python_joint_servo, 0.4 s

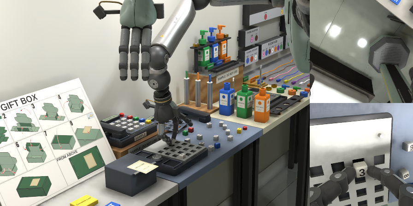R joints 90 13 -128 83 -65 7 -82, 501 -163 63, -12 -21 -97, -45 -86 24, 13, tips 0 -16 145, 23 94 136, 0 15 147, -23 94 136. L joints -18 138 21 102 -73 43 -145, 480 412 471, 0 0 -100, 0 -100 0, 126, tips 0 76 145, 23 -74 147, 0 -74 147, -23 -74 147. Torso joints 821. Base. Camera 262 1490 743, 16 -94 -31, -99 -16 -3
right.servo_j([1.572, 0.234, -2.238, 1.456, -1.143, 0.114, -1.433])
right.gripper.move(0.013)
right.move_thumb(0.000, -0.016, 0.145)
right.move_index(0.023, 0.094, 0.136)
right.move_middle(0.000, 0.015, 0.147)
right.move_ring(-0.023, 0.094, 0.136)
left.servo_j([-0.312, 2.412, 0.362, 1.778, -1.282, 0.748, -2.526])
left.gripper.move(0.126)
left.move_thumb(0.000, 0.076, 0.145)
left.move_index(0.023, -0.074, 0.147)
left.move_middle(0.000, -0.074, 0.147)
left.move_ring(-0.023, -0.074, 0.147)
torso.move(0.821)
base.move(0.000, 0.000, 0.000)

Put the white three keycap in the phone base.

right.servo_j([1.555, 0.226, -2.245, 1.435, -1.133, 0.109, -1.439])
right.gripper.move(0.000)
right.move_thumb(0.000, -0.013, 0.143)
right.move_middle(0.000, 0.010, 0.145)
